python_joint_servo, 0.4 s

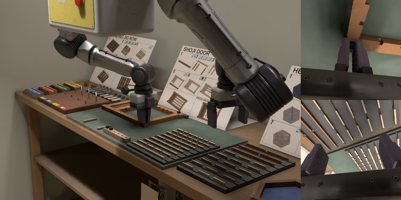R joints 14 47 -51 128 39 -95 -15, 304 -220 153, 0 0 -100, -96 26 0, 94. L joints 20 46 -69 110 36 -76 -28, 308 219 45, 0 0 -100, 100 0 0, 10. Torso joints 625. Base. Camera -652 -1125 581, 57 78 -27, 80 -59 -1
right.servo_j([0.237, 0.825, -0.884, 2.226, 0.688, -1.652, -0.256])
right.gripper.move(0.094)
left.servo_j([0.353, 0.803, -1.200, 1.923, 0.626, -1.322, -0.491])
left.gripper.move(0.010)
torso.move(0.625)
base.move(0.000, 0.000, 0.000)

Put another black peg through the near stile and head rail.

right.servo_j([0.237, 0.826, -0.883, 2.227, 0.688, -1.653, -0.256])
left.servo_j([0.352, 0.804, -1.200, 1.924, 0.625, -1.321, -0.491])
left.gripper.move(0.025)
